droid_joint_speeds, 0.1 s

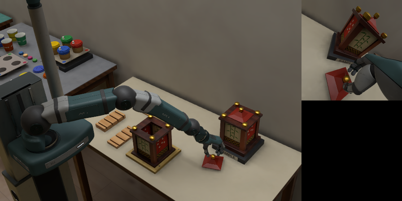R joints -58 80 55 8 0, 435 629 67, 0 0 -100, 53 85 0, 33, tips 14 23 124, 24 71 126, 6 71 126. Torso joints 753. Base. Camera 1197 -476 1361, -59 56 -59, 72 69 -7

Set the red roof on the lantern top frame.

[0.00, 0.08, -0.06, -0.01, 0.00, 0.65, 0.000, 0.000, 0.000, 0.000, 0.000, 0.000, 0.000, 0.000, 0.000, 0.000, 0.000, 0.000, 0.00]
